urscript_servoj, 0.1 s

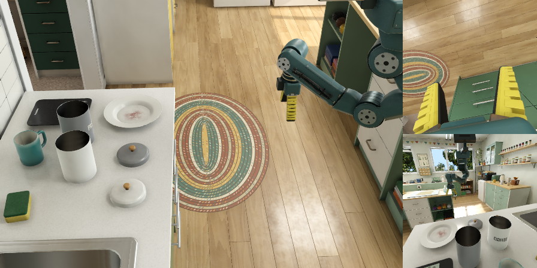R joints 33 -50 94 71 0 -115 -33, 211 -210 81, 0 0 -100, 0 100 0, 92. Torso joints 363. Base. Camera 541 1083 1002, -1 -79 -62, -100 3 -1
servoj([0.5758, -0.8716, 1.6346, 1.2473, 0.0007, -2.0091, -0.5756])
rq_move(0)
set_torso([0.363])
set_base([0.000, 0.000, 0.0000])

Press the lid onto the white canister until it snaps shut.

servoj([0.5738, -0.8675, 1.6348, 1.2432, 0.0003, -2.0099, -0.5737])
set_base([0.037, 0.000, 0.0000])
